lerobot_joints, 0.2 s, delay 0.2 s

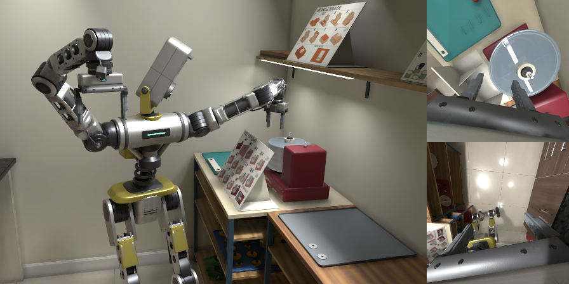R joints -22 147 46 70 -42 112 -156, 402 -280 517, 0 0 -100, 0 -100 0, 110. L joints 134 51 61 72 63 91 -13, -4 695 302, 0 0 -100, 89 46 0, 61. Torso joints 416. Base. Camera 1454 -558 749, -82 50 -27, 52 86 2
{"right_j1.pos": -21.6, "right_j2.pos": 146.8, "right_j3.pos": 46.2, "right_j4.pos": 69.6, "right_j5.pos": -41.9, "right_j6.pos": 112.1, "right_j7.pos": -156.1, "right_grip.pos": 100, "left_j1.pos": 133.6, "left_j2.pos": 51.0, "left_j3.pos": 61.0, "left_j4.pos": 72.4, "left_j5.pos": 63.4, "left_j6.pos": 91.1, "left_j7.pos": -13.0, "left_grip.pos": 55, "t1.pos": 416.2, "forward.pos": 0.0, "left.pos": 0.0, "turn_left.pos": 0.0}

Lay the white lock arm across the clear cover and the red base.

{"right_j1.pos": -21.8, "right_j2.pos": 147.0, "right_j3.pos": 46.3, "right_j4.pos": 69.4, "right_j5.pos": -41.8, "right_j6.pos": 112.1, "right_j7.pos": -156.1, "right_grip.pos": 100, "left_j1.pos": 133.8, "left_j2.pos": 51.1, "left_j3.pos": 60.7, "left_j4.pos": 72.3, "left_j5.pos": 63.4, "left_j6.pos": 91.2, "left_j7.pos": -13.1, "left_grip.pos": 55, "t1.pos": 416.2, "forward.pos": -51.4, "left.pos": -2.9, "turn_left.pos": 6.6}
